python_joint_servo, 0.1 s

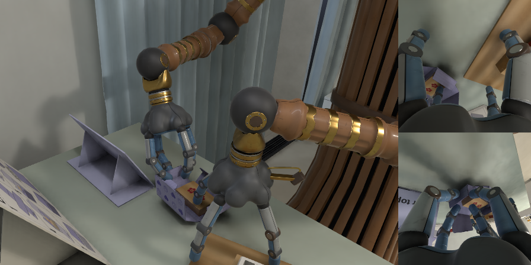R joints 54 37 -85 90 61 -78 -69, 647 -114 45, 2 47 -88, -14 87 47, 40, tips 0 -31 179, 29 0 179, 0 29 179, -29 0 179. L joints 36 28 -67 91 28 -99 -45, 638 106 37, 1 -4 -100, -17 98 -4, 195, tips 0 109 179, 109 0 179, 0 -110 179, -110 0 179. Torso joints 485. Camera 1006 492 568, -50 -71 -50, -83 55 4
right.servo_j([0.951, 0.646, -1.477, 1.565, 1.059, -1.356, -1.200])
right.gripper.move(0.040)
right.move_thumb(0.000, -0.031, 0.179)
right.move_index(0.029, 0.000, 0.179)
right.move_middle(0.000, 0.029, 0.179)
right.move_ring(-0.029, 0.000, 0.179)
left.servo_j([0.620, 0.484, -1.175, 1.595, 0.482, -1.735, -0.788])
left.gripper.move(0.195)
left.move_thumb(0.000, 0.109, 0.179)
left.move_index(0.109, 0.000, 0.179)
left.move_middle(0.000, -0.110, 0.179)
left.move_ring(-0.110, 0.000, 0.179)
torso.move(0.485)

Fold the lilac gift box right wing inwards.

right.servo_j([0.926, 0.666, -1.473, 1.575, 1.081, -1.368, -1.162])
right.gripper.move(0.039)
right.move_thumb(0.000, -0.029, 0.179)
right.move_index(0.029, 0.001, 0.179)
right.move_ring(-0.028, 0.000, 0.179)
left.servo_j([0.582, 0.505, -1.191, 1.559, 0.459, -1.757, -0.769])
left.gripper.move(0.185)
left.move_middle(0.004, -0.096, 0.183)
left.move_ring(-0.109, 0.000, 0.179)
